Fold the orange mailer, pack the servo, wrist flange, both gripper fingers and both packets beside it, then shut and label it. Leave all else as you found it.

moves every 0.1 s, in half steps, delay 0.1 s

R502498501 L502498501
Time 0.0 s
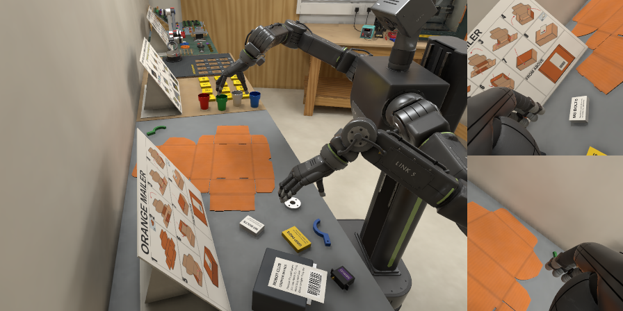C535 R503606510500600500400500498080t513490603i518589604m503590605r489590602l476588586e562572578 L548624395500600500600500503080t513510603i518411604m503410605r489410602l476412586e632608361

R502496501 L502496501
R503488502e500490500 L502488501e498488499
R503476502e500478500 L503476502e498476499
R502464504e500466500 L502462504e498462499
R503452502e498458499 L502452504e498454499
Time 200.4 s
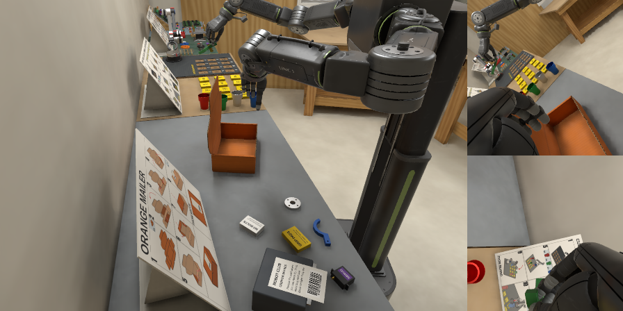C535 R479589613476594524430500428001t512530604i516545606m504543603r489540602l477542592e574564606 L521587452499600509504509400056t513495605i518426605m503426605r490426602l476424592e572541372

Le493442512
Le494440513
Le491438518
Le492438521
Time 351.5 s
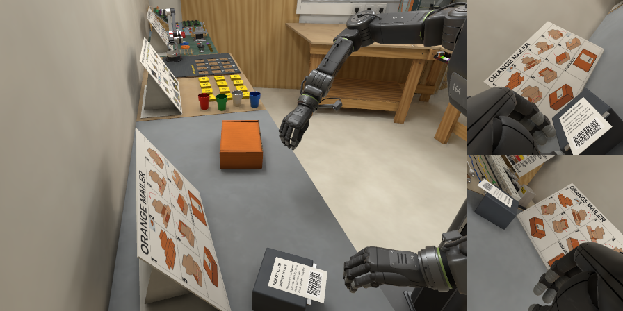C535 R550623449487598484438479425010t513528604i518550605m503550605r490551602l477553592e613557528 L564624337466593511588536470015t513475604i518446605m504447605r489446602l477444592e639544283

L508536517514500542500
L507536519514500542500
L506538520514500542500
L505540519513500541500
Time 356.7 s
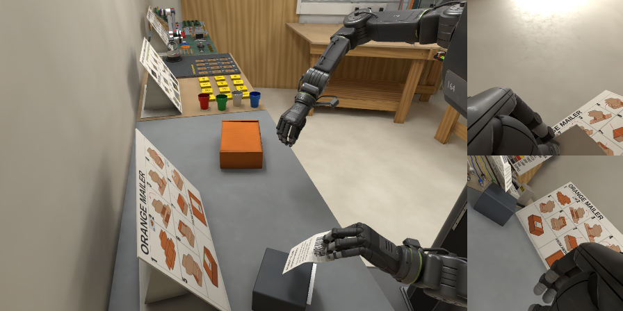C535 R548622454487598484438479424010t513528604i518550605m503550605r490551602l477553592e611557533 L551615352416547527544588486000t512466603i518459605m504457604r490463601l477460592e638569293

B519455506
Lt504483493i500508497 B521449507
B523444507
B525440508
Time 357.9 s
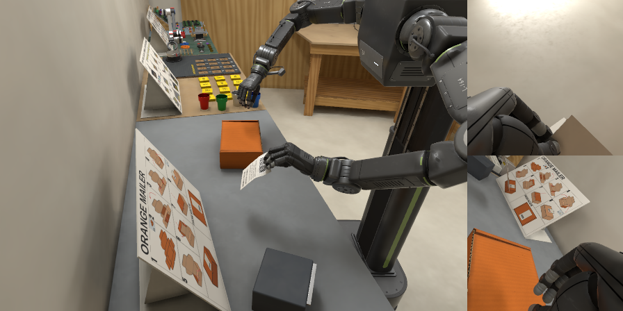C535 R517623521488598483444479420010t513528604i518550605m503550605r490551602l477553592e575557601 L527615419414547521545588488000t514465603i515457606m504458603r490463601l477460592e618569364

B515464505
B511472504
Lt500486494i501513495 B508481503
B505490501
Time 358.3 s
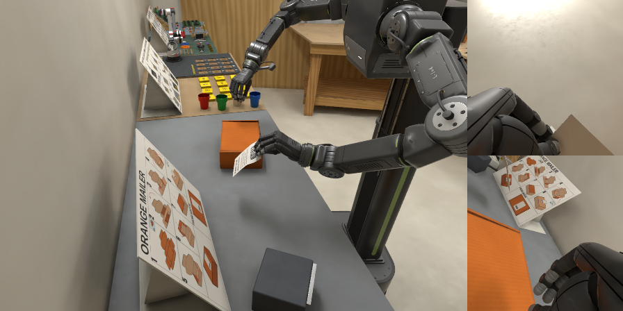C535 R510623533488598482445479419010t513528604i518550605m503550605r490551602l477553592e567557616 L522615432414547520546588489000t514465603i516457606m504458604r490463601l477460592e613569379

hold
hold
hold
hold
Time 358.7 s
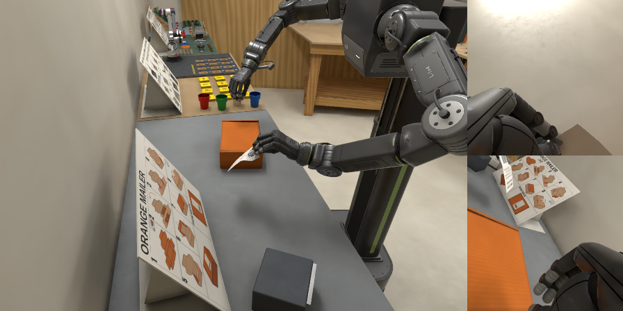C535 R510623534488598483445479419010t513528604i518550605m503550605r490551602l477553592e565557619 L521615433414547520546588489000t514467604i522460605m504457604r490463601l477460592e612569382

Lt501483493i494509496
hold
hold
Li501509496
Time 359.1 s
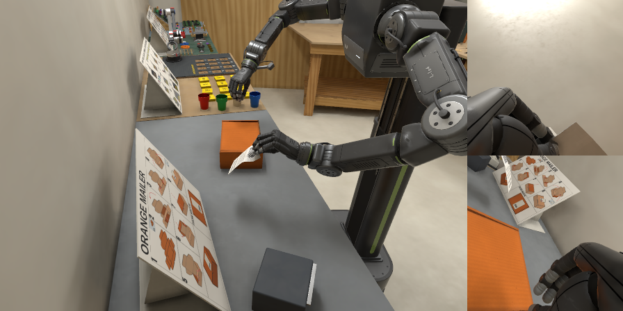C535 R510623534488598483445479419010t513528604i518550605m503550605r490551602l477553592e565557619 L521615433414547520546588489000t512466603i515459605m504458604r490463601l477460592e612569382

hold
hold
hold
L498500541500496500500
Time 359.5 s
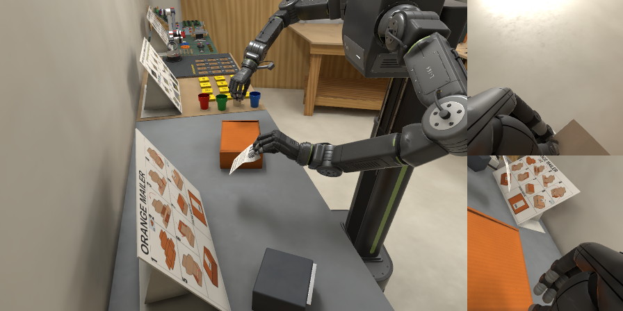C535 R510623534488598483445479419010t513528604i518550605m503550605r490551602l477553592e565557619 L521615433414547520546588489000t513465603i517457605m504457604r490463601l477460592e612569382

L495500581500492500500
L492500612500490500500
L492500617500490500500
L493500620500490500500
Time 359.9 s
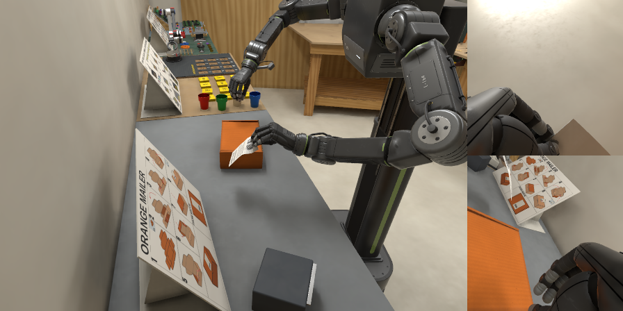C535 R510623534488598483445479419010t513528604i518550605m503550605r490551602l477553592e565557619 L520615447413547516546588492000t513465603i517457605m504457604r490463601l477460592e611578386

L492502617500490500500
L492502617500492500500e474590580
L492502617500492500500e472584588
L492500617500492500500e471578597
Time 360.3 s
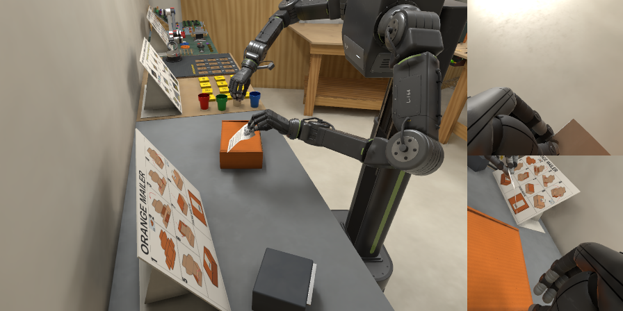C535 R510623534488598483445479419010t513528604i518550605m503550605r490551602l477553592e565557619 L518616468412547510546588495000t513465603i517457605m504457604r490463601l477460592e609596399

L495502616500490500500e473574605
L493502615500490500500
L493502615500490500500
L493500615501492498500
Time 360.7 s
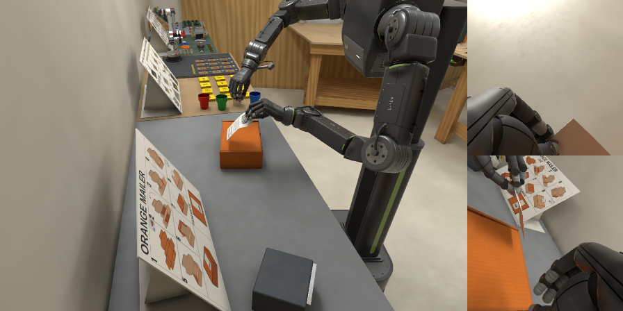C535 R510623534488598483445479419010t513528604i518550605m503550605r490551602l477553592e565557619 L516617488412546504546589498000t513465603i517457605m504457604r490463601l477460592e604609417

L495500609501492498500
L496498575500494500500
hold
L502498508
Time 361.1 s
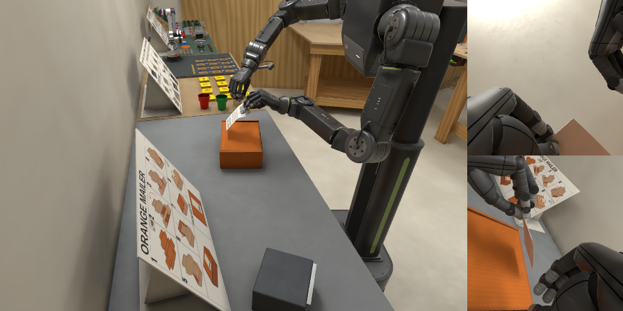C535 R510623535488598483445479419010t513528604i518550605m503550605r490551602l477553592e565557619 L515617506412547500547588500000t513465603i517457605m504457604r490463601l477460592e600617437

hold
hold
hold
hold
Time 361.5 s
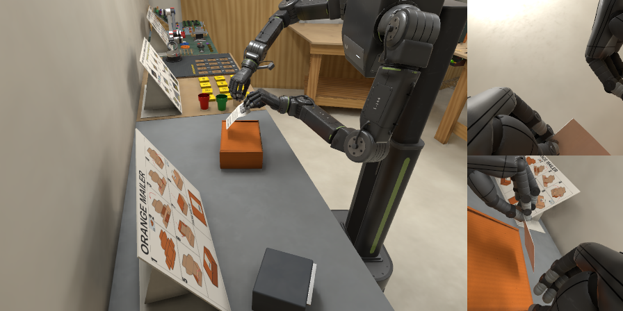C535 R510623534488598483445479419010t513528604i518550605m503550605r490551602l477553592e565557619 L515617506412547500547588500000t513465603i517457605m504457604r490463601l477460592e600617438

L502500497
R502498497
hold
hold
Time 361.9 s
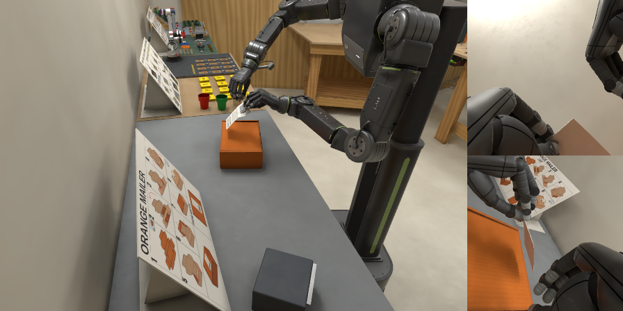C535 R510623534488598483445479419010t513528604i518550605m503550605r490551602l477553592e565557619 L515617506412547500547588500000t513465603i517457605m504457604r490463601l477460592e600617438

R504498498 Lt503485493i500511495m500507496
hold
hold
R472508476 L501516498i498510496
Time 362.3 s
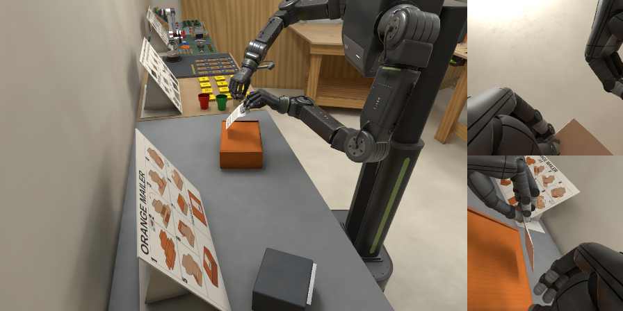C535 R510623534488598483445479419010t513528604i518550605m503550605r490551602l477553592e565557619 L515617506412547500547588500000t514465603i519458605m505457604r490463601l477460592e600617438

R449518457500498500500 L501534498e494498499
R452516459 L502546497
L503546495
R495500492 L513540498
